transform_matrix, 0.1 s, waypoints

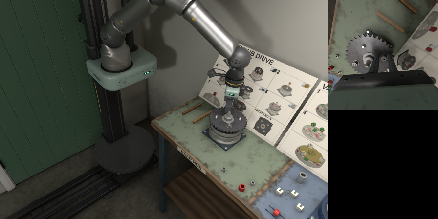R 628 172 911, 1 0 -100, -59 81 -1, 23. Base. Camera 1063 -514 1559, -59 48 -65, 62 78 1
matrix: -0.807 -0.591 0.009 0.628 -0.591 0.807 -0.004 0.172 -0.005 -0.009 -1.000 0.911; gripper: 0.023
base: 0.000 0.000 0.000

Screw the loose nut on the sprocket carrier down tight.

matrix: -0.563 -0.826 0.011 0.628 -0.826 0.563 -0.001 0.172 -0.005 -0.010 -1.000 0.910
